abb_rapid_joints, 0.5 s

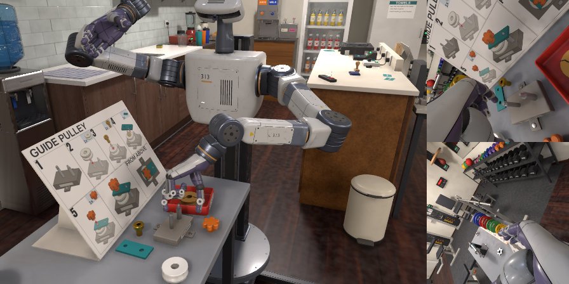R joints 115 51 -67 120 -116 92 -16, 536 -161 485, 76 62 -20, 52 -77 -38, 96, tips 15 -12 123, 21 106 124, 4 106 125, -13 107 122, -28 104 102. L joints 75 35 -72 90 75 -57 -29, 644 82 88, 36 10 -93, -26 97 0, 45, tips 15 -5 124, 15 -88 126, 6 -43 74, -10 -40 66, -21 -39 59. Torso joints 616. Camera 1271 385 553, -87 -31 -39, -33 94 0
T_ROB_R: MoveAbsJ [115.3,50.7,-66.9,120.1,-116.2,91.7,-15.9], vmax, fine, tool0;
T_ROB_R: g_MoveTo 96.0;
T_ROB_R: Set_thumb [14.9,-12.0,123.1];
T_ROB_R: Set_index [21.1,105.6,124.2];
T_ROB_R: Set_middle [3.9,106.3,125.3];
T_ROB_R: Set_ring [-12.6,106.7,121.6];
T_ROB_R: Set_little [-28.1,104.4,102.2];
T_ROB_L: MoveAbsJ [75.0,35.2,-71.8,90.4,74.7,-57.1,-29.4], vmax, fine, tool0;
T_ROB_L: g_MoveTo 45.0;
T_ROB_L: Set_thumb [14.9,-5.4,124.3];
T_ROB_L: Set_index [14.5,-87.7,125.6];
T_ROB_L: Set_middle [5.7,-43.1,74.4];
T_ROB_L: Set_ring [-9.8,-40.4,65.8];
T_ROB_L: Set_little [-21.1,-39.1,59.5];
Set_torso [615.8];

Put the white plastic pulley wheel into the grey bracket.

T_ROB_R: MoveAbsJ [115.2,50.7,-66.9,120.2,-116.2,91.6,-15.9], vmax, fine, tool0;
T_ROB_L: MoveAbsJ [77.6,25.0,-70.7,62.3,78.3,-54.6,-42.0], vmax, fine, tool0;
T_ROB_L: g_MoveTo 45.2;
T_ROB_L: Set_thumb [14.8,-5.5,124.3];
T_ROB_L: Set_index [14.6,-88.5,125.6];
T_ROB_L: Set_middle [5.7,-43.1,74.5];
T_ROB_L: Set_ring [-9.9,-40.4,65.5];
T_ROB_L: Set_little [-20.8,-39.1,59.6];
